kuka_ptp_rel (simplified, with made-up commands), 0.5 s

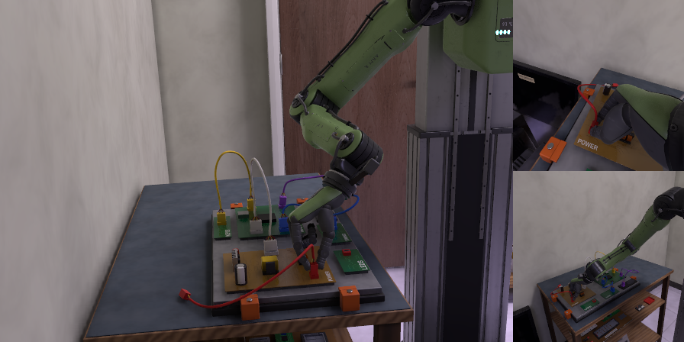R joints -17 45 110 -77 114, 397 -464 840, 38 0 -93, 5 -100 2, 0, tips 16 37 124, 16 58 125, 6 45 63, -10 43 55. Torso joints 744. Base. Camera 1308 -573 1271, -96 2 -27, 3 100 -5

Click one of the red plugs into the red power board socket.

PTP_REL {A1 -0.28, A2 0.41, A3 0.69, A4 -0.13, A5 0.50}
GRIP(6.4)
SET_thumb({thumb_x -1.8, thumb_y -38.1, thumb_z 16.7})
SET_index({index_x -6.6, index_y 39.5, index_z 19.3})
